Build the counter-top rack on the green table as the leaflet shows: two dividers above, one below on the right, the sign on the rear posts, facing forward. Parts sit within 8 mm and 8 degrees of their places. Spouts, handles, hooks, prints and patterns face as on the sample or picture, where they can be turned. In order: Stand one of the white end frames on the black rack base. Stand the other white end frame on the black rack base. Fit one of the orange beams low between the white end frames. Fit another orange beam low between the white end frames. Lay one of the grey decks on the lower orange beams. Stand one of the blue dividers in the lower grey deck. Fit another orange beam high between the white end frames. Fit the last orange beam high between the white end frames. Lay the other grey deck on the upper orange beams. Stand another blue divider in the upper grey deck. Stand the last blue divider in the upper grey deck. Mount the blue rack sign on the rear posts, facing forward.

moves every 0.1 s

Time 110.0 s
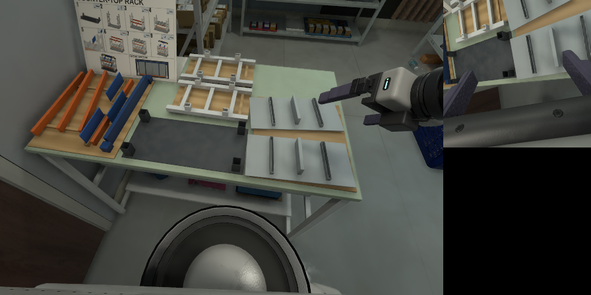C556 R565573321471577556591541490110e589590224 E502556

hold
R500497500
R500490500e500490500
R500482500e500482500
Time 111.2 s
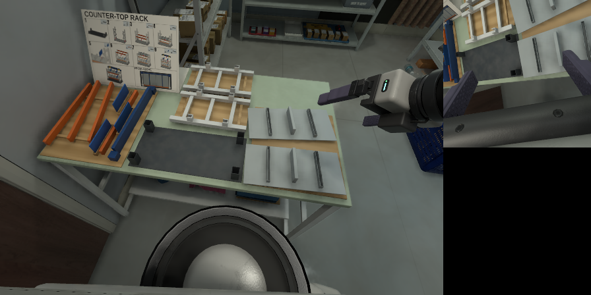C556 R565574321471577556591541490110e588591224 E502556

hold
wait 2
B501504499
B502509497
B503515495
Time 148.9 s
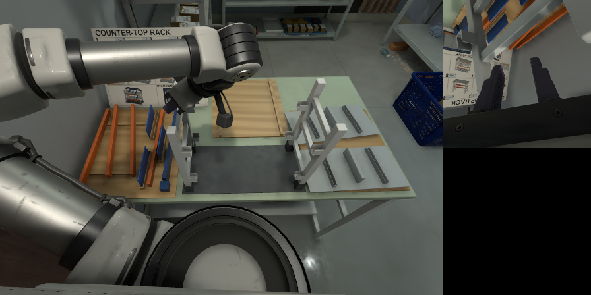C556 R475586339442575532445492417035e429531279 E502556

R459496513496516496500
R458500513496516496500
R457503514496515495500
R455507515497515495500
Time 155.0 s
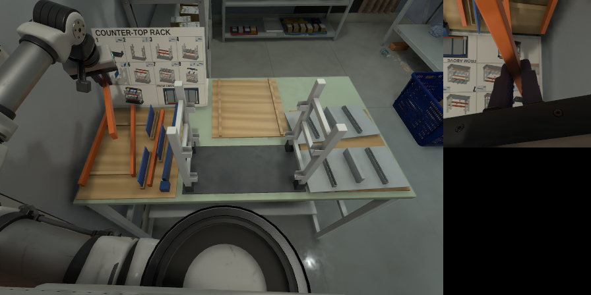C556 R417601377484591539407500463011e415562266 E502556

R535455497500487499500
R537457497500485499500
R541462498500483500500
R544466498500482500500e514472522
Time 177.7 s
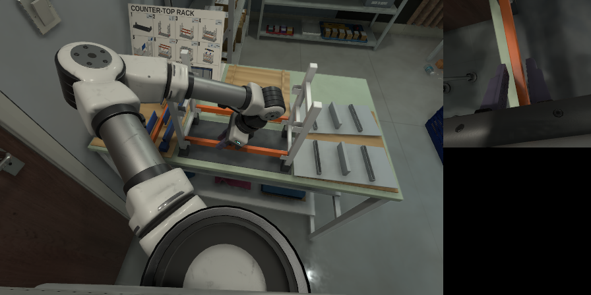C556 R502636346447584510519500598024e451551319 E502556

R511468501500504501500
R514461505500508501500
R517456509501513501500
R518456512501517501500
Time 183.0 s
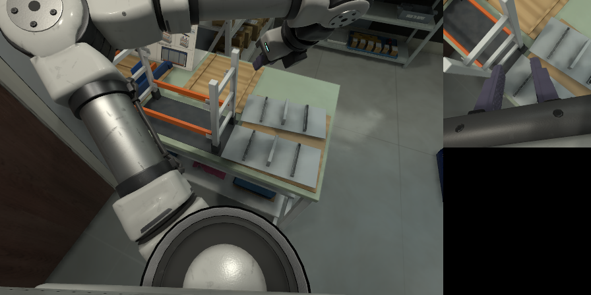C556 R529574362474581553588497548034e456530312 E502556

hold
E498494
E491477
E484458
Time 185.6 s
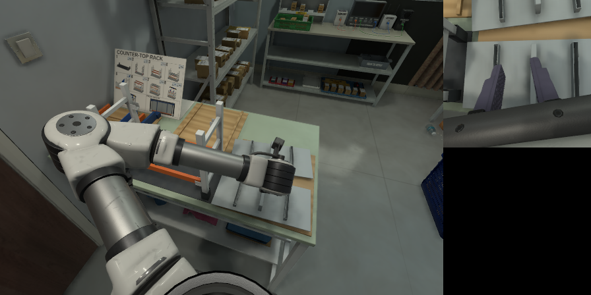C545 R535629349506578563600499491034e444558312 E498545

R511539490501517500500e497521501
R508534492501514500500
R506525495501509500500
R503516498500505500500
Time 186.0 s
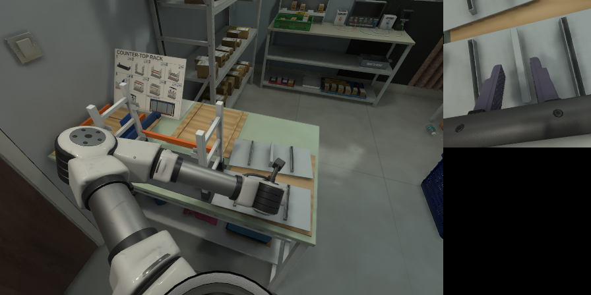C545 R539643346519577561596500470034e443567312 E498545

R501507500
hold
hold
hold
R501506503
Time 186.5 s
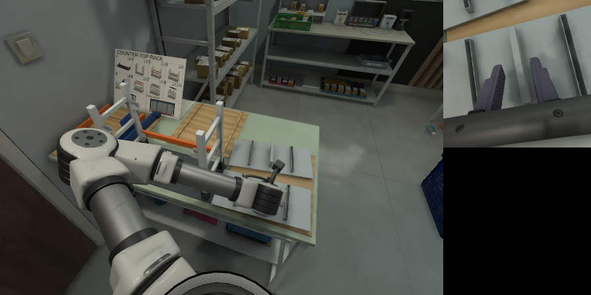C545 R539645346520577561595500470034e443568312 E498545

R502513506
R503521509e506514506
R503524510e507515509
R503522508
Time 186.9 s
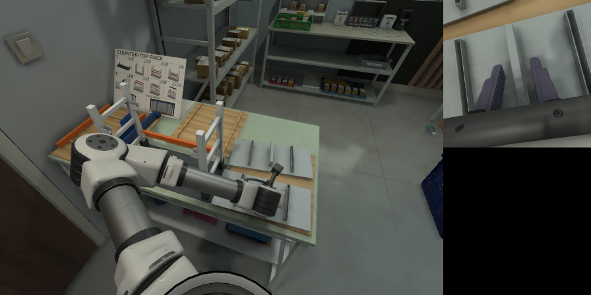C545 R541653349519577561595500470034e445573314 E498545

R502517506
R501511504
R501507502
R500503502
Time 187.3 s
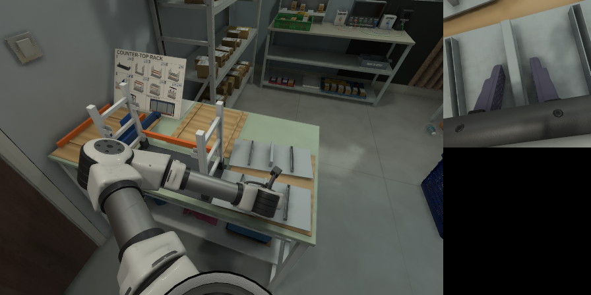C545 R541657351519577561595500470034e446577315 E498545

R500501501
hold
R500500500500499500466
hold
hold
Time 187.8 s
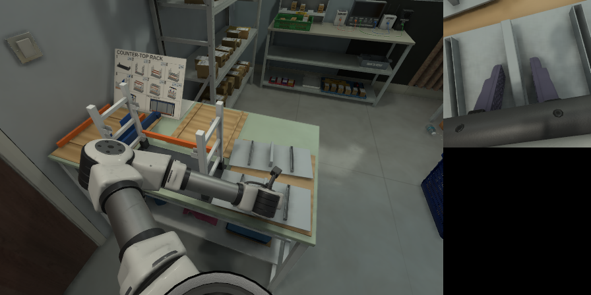C545 R541658351519577561596500470028e446577315 E498545

hold
hold
hold
R500499500
R500493500
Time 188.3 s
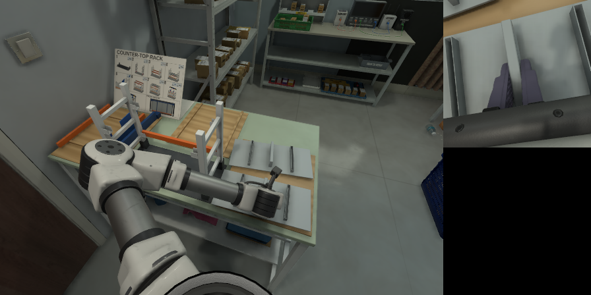C545 R541658351519577561596500470012e446577315 E498545

R501485500
R505474503500501500500e502479501
R510465507499502500500e504472502
R519460515498503499500e510469505
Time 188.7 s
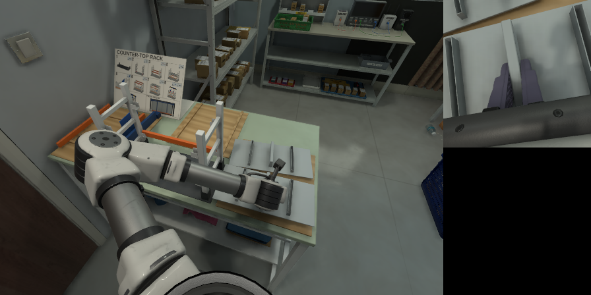C545 R543648352520577560595500469012e447570316 E498545

R526460523497504498500e515471507
R529462532496505497500e515474507
R527465537495505497500e514477506
R521468543495505496500e514482505
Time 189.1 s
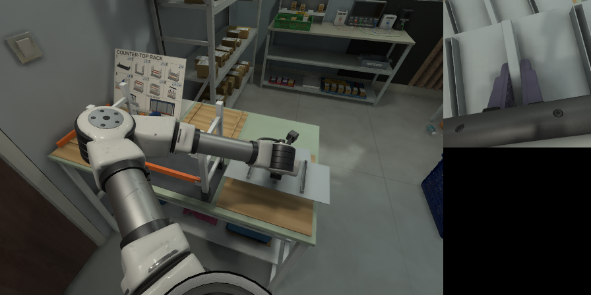C545 R553633364526580554593495464012e453559318 E498545

R515471546496505496500
R506474549497505497500
R499476550497504498500
R492480548497503498500
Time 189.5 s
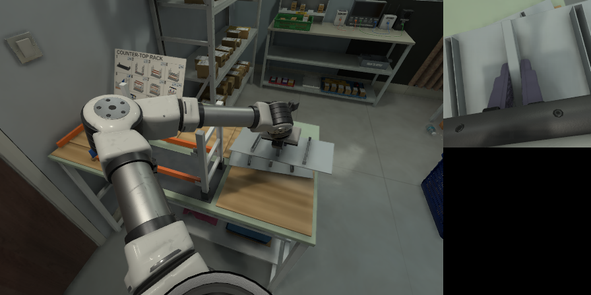C545 R557623383532582547590489458012e456556320 E498545

R487484545498502498500
R479487544499502499500
R473488545
R467491545
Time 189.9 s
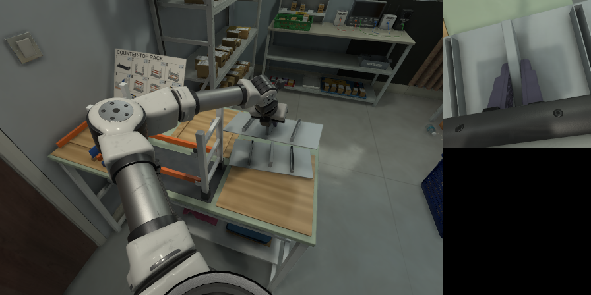C545 R550617401535583544588486456012e457559321 E498545

R463493544501500500500
R458496541502500500500
R455498538502499501500
R453501534503498502500
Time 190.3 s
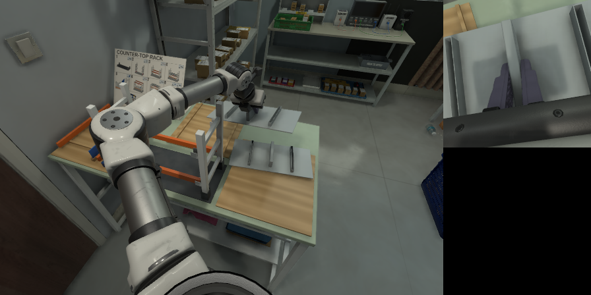C545 R533616418535582545589487455012e456564321 E498545

R452503532503498502500
R449505528503497502500
R447507525503497501500
R446508521504497502500
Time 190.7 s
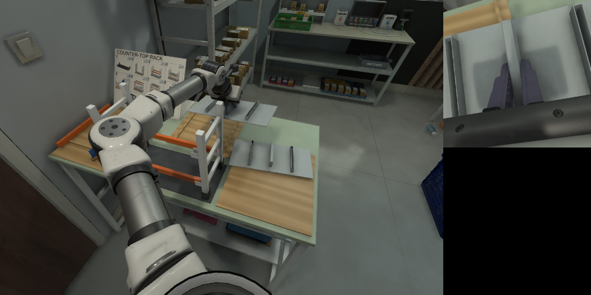C545 R516618429532582548590490458012e454568321 E498545

R445511518504496502500
R445513513504496502500
R443515508504496502500
R444516501505497503500
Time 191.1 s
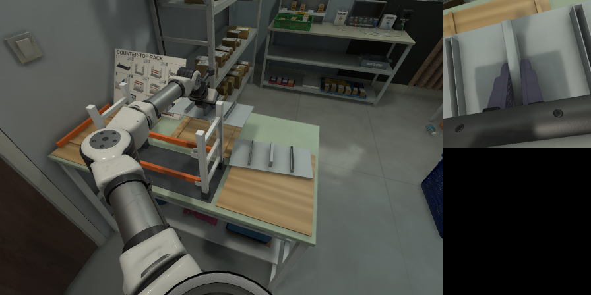C545 R494623436527580554592494461012e448573317 E498545

R447517493504497503500
R456516485503497502500
R465513480502498501500
R478509481
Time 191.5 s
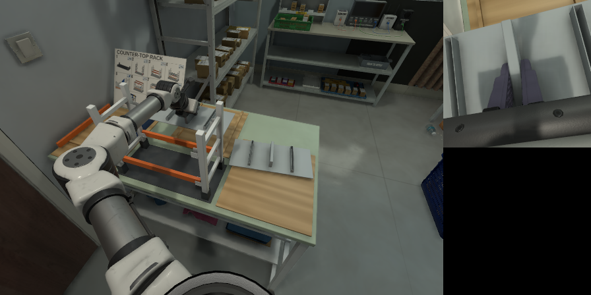C545 R472630432522577560594500465012e438577309 E498545

R489505485
hold
R500500497
hold
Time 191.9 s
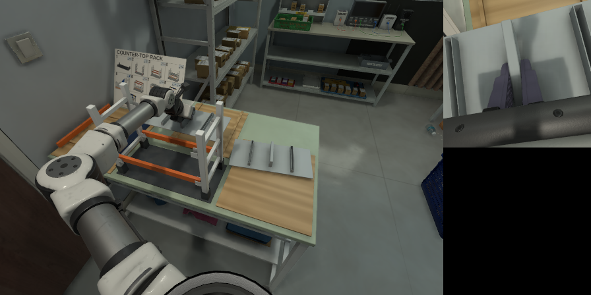C545 R470632428522577560594500465012e435577305 E498545

hold
R498499496500499500500
R497499493
R496499490500499500500
R497499490
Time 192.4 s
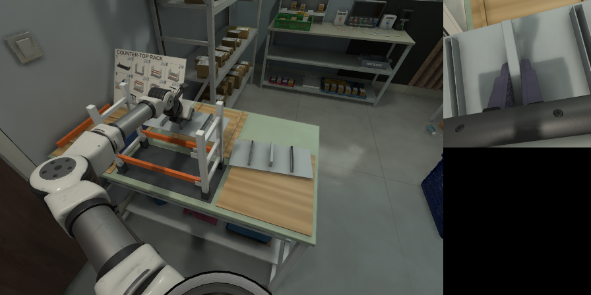C545 R469631426522577560594500466012e433577303 E498545

R497499489
R496499488
R495499484
R492499481
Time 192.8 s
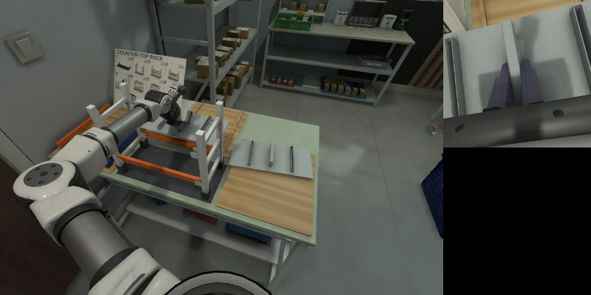C545 R467631421521577560594500467012e429576298 E498545

R491499475
R489499470
R488499466
R488499465
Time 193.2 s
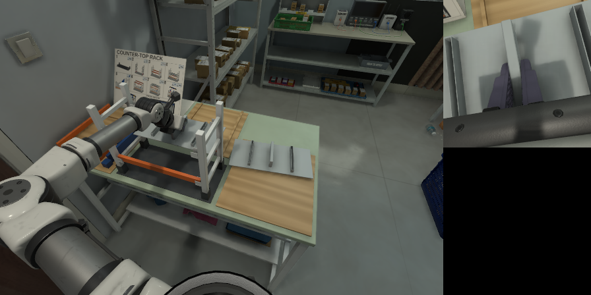C545 R463631409521577560594500467012e423574288 E498545

R488500466
R488500466
R488500467
R489499469
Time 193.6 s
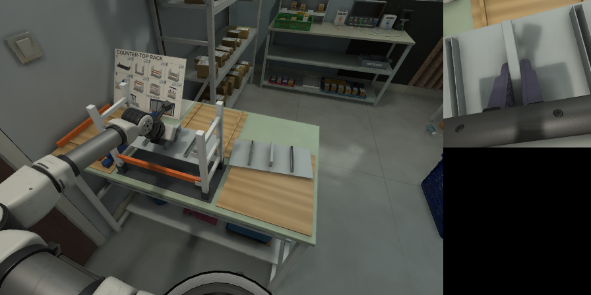C545 R458631395521577560594500467012e417573275 E498545

R491500474
R493501480
R495504487
R497508493
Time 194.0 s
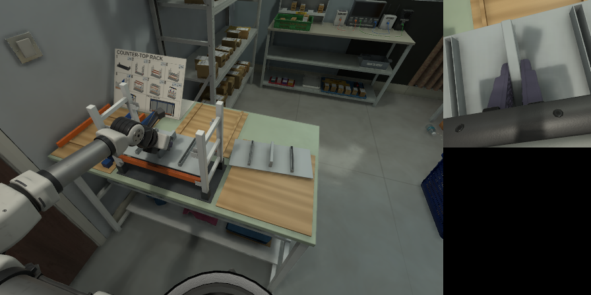C545 R455631387521577560594500467012e414572266 E498545

R499510497
R500509499
R500506500
R500505500
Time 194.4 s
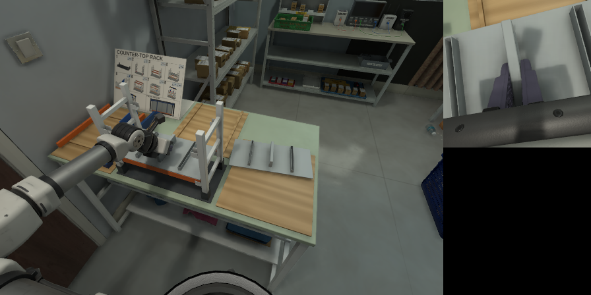C545 R454635386521577560594500466012e414574266 E498545

hold
hold
R500502500500500500512
hold
hold
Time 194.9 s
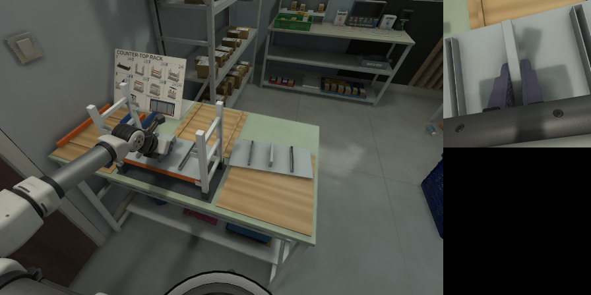C545 R454636386522577560594500466016e414575266 E498545

hold
hold
hold
R500499500
R499494498
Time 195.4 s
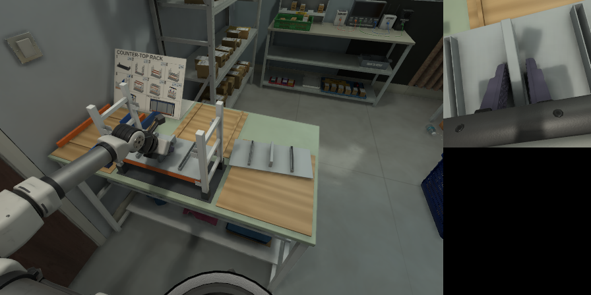C545 R454636386522577560594500466024e414575266 E498545

R499489496
R498484494
R498482494
R497479493
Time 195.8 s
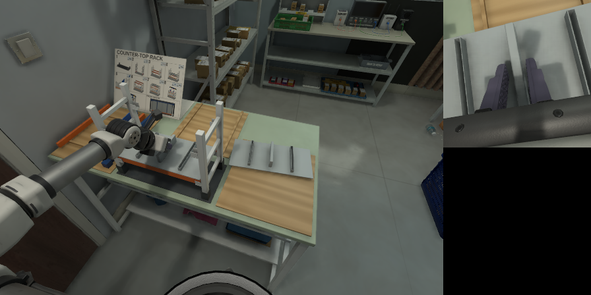C545 R453629384522577560594500466024e414572263 E498545

R498478493500500500503
R496470494
R496461497
R496454506500499500500
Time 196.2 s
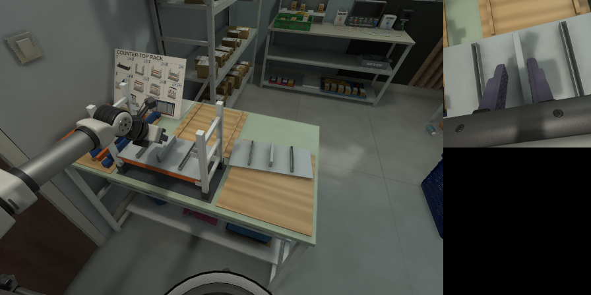C545 R452618382521577560594500467026e414566260 E498545

R497452516500498500500
R499452524500498500500
R499452527500498500500
R499453528500498500500
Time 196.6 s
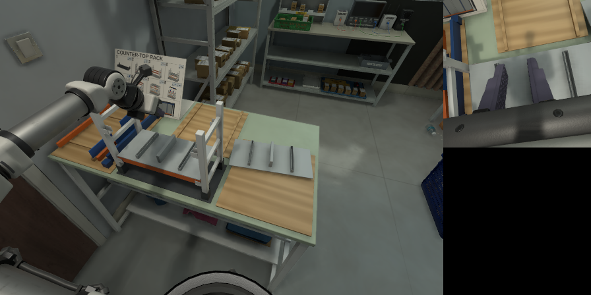C545 R451597391520577561595500469027e416557267 E498545

R499455527500498500500
R499460524
R499466519500499500500
R499476512
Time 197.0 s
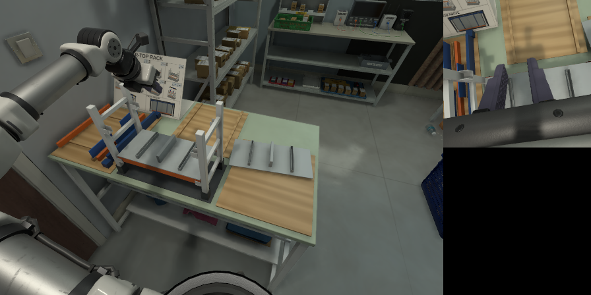C545 R451581400519577561596499471027e421551276 E498545

R499484507
R499493503
hold
hold
hold
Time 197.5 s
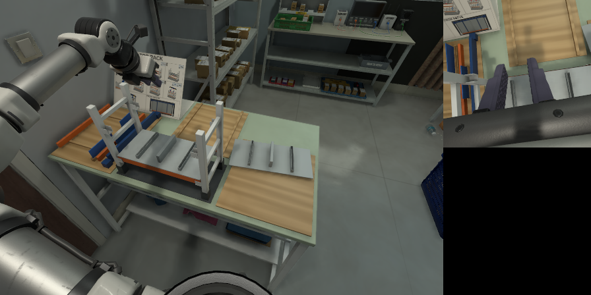C545 R451578401519577561596499471027e423549278 E498545

B501502499
B502506498
B504511497
B506516495
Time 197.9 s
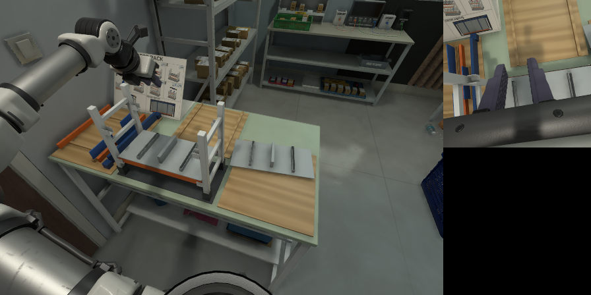C545 R450578401519577561596500471027e422549278 E498545

B509520494
B510525492
B512529491
B513533489
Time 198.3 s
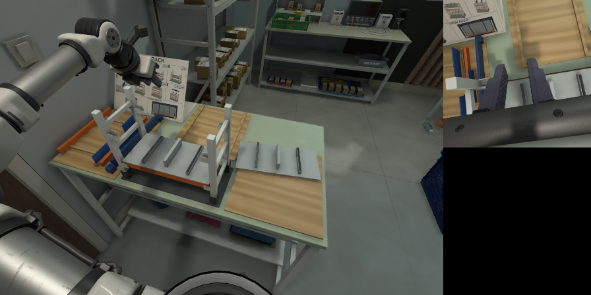C545 R451578401519577561596500471027e424549277 E498545

B514536489
B515539488
B517541487
B518543486
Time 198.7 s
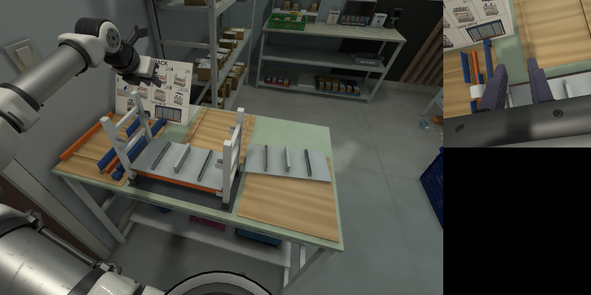C545 R451578401519577561596500471027e424549277 E498545

B518545485
B519546485
B519546485
B519547485
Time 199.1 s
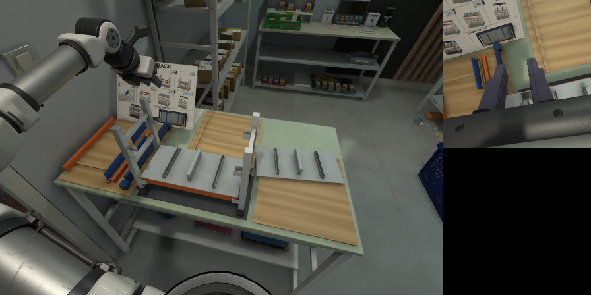C545 R451578401519577561596500471027e425549277 E498545

B519547485
B519546485
B518544486
B517542487
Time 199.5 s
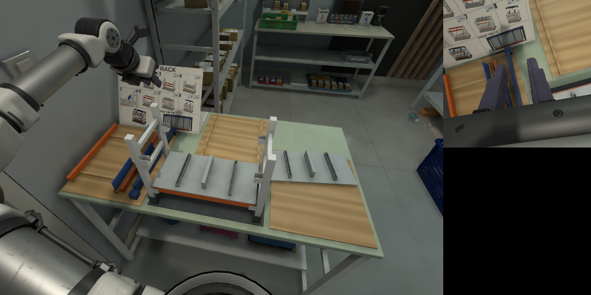C545 R451579401519577561596499471027e424549277 E498545

B516540487
B515537488
B514534489
B512531491
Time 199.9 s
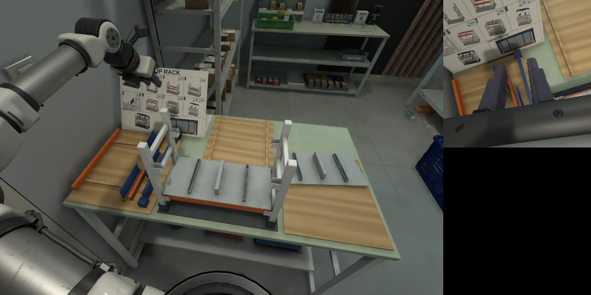C545 R451579401519577561596499471027e424549277 E498545

B511527491
B509523492
B507518494
B505514496
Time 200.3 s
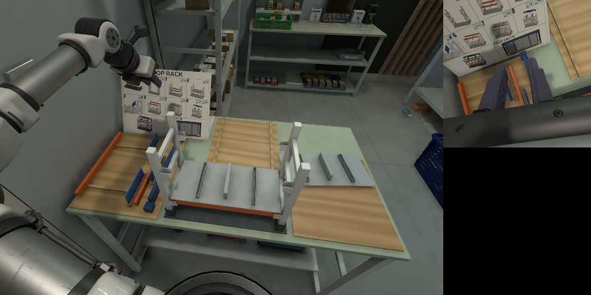C545 R451579401519577561596499471027e423549278 E498545

B504509497
hold
hold
hold
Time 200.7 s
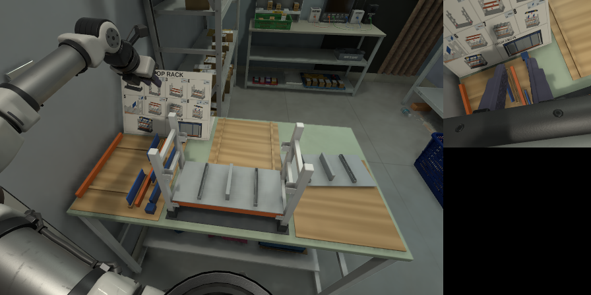C545 R451579401519577561596500471027e422549278 E498545

hold
hold
hold
hold
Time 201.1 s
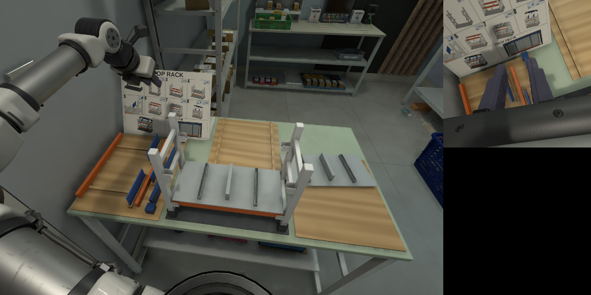C545 R451578401519577561596500471027e423549278 E498545

R499506498
R498515496
R495529492499499500500
R494540489499498500500
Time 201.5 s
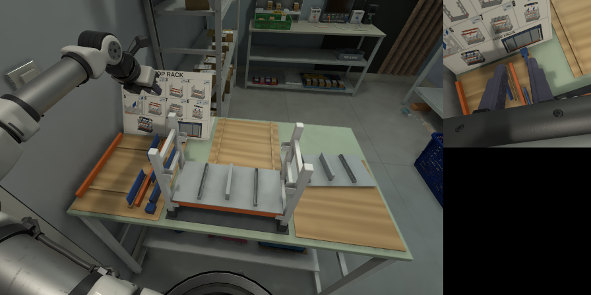C545 R449586399518578560596499472027e421551276 E498545

R493548487498497500500
R493552486497496501500
R492553485496496501500
R492553485496495501500
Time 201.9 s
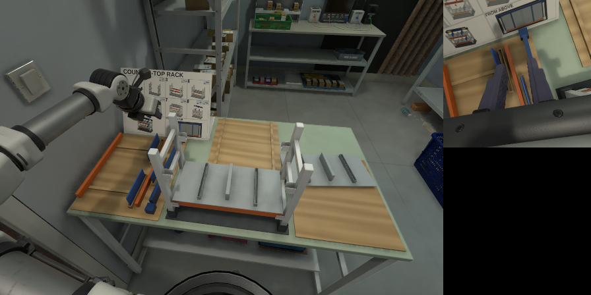C545 R447604394515580559597500476027e418557272 E498545

R492553485496495501500
R493553486496495501500
R493553487497495501500
R493551489497496501500
